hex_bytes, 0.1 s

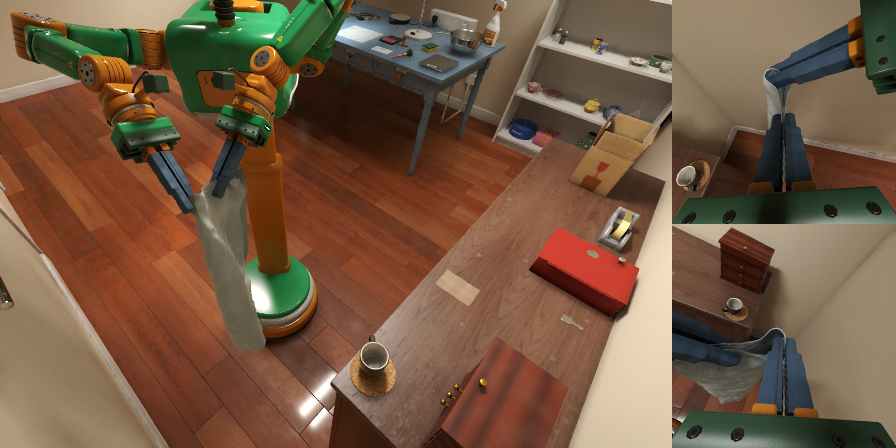R -207 362 377, 56 58 -59, -54 -29 -79, 2. L -183 378 431, -36 60 -72, -90 -1 44, 3. Camera 1554, 3 72 69, 100 -5 0

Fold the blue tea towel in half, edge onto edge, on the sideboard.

800800800800800800FFF800800800800800800FFF
